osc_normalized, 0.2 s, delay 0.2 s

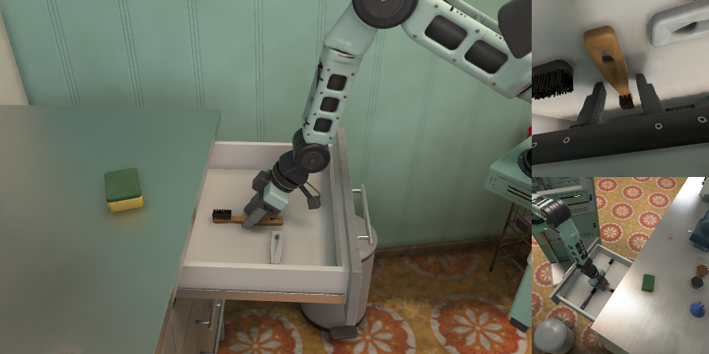R 699 204 16, 42 41 -81, -70 71 0, 42. Camera 4 764 758, 61 -54 -58, -67 -75 -1

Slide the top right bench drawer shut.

[-0.011, -0.011, 0.187, 0.000, 0.000, 0.000, 0.23]
